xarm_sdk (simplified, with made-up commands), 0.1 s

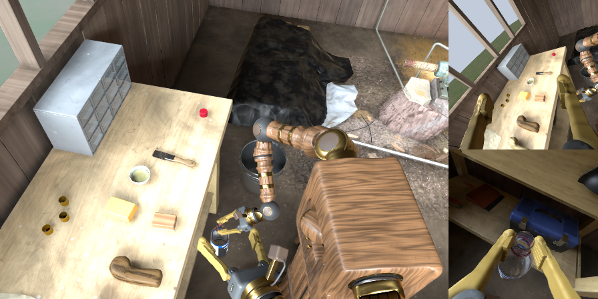R 377 -221 691, 85 2 -53, 3 -100 0, 28. L 388 119 1326, 36 -89 -27, -91 -27 -31, 100. Camera 429 425 2019, -5 -61 -79, -100 5 2
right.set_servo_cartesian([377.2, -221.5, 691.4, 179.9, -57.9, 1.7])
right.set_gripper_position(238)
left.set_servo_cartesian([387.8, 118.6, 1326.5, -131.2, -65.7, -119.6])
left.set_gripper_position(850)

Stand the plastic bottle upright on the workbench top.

right.set_servo_cartesian([383.2, -204.1, 733.9, 180.0, -57.9, 9.0])
right.set_gripper_position(223)
left.set_servo_cartesian([388.0, 118.8, 1326.5, -131.2, -65.7, -119.6])
